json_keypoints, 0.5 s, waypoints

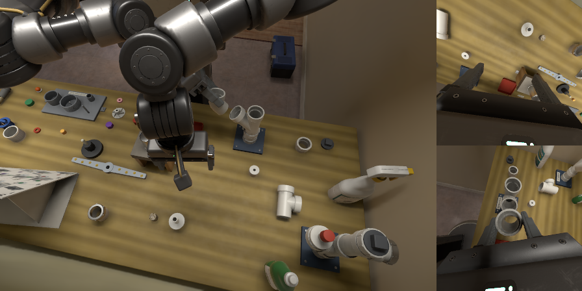R 337 158 218, 10 64 -76, 94 18 28, 49. L 552 94 231, 0 0 -100, 3 -100 0, 104. Base. Camera 746 180 723, -45 -2 -89, -4 100 -1
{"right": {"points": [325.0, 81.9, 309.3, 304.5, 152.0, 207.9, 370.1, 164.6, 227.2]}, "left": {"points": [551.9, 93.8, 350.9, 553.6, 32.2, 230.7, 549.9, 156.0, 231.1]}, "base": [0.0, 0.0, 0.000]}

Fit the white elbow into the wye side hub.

{"right": {"points": [326.6, 93.1, 296.9, 311.7, 179.5, 210.2, 368.3, 173.2, 212.9]}, "left": {"points": [552.0, 93.7, 350.8, 553.6, 32.2, 230.6, 549.9, 156.0, 231.0]}, "base": [0.0, 0.0, 0.001]}
